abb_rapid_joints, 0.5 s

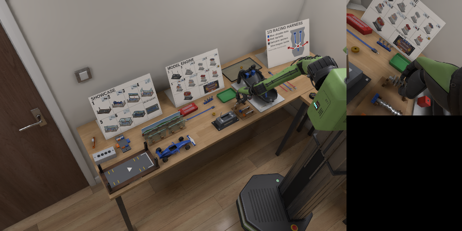R joints -36 49 95 -50 93, 259 -515 64, 0 -2 -100, 51 -86 2, 20, tips 15 29 124, 24 64 126, 6 64 125, -10 42 56. Torso joints 881. Base. Camera 822 728 1447, -5 -64 -77, -100 8 0
MoveAbsJ [-36.0,49.3,95.3,-49.9,92.7], vmax, fine, tool0;
g_MoveTo 20.4;
Set_thumb [14.8,28.8,124.1];
Set_index [24.4,64.0,125.6];
Set_middle [6.4,64.5,124.8];
Set_ring [-9.7,41.8,56.5];
Set_torso [881.0];
Set_base [0.0,0.0,0.0];

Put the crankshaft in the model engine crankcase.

MoveAbsJ [-38.0,55.5,98.6,-49.4,68.1], vmax, fine, tool0;
g_MoveTo 5.9;
Set_thumb [17.0,50.7,116.5];
Set_index [21.9,51.7,121.6];
Set_middle [5.4,53.5,120.8];
Set_ring [-10.8,43.0,55.3];
Set_base [-0.1,0.0,0.0];
